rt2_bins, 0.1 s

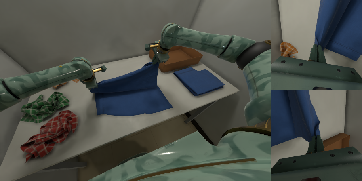R 580 -311 205, 43 2 -90, 90 3 43, 4. L 602 80 122, 44 -2 -90, -90 1 -44, 4. Base. Head -20 52. Camera 145 -26 547, 58 -21 -78, -34 -94 0

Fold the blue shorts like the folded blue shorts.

0 137 128 135 128 131 127 243 133 128 132 128 132 129 255 128 128 128 128 128
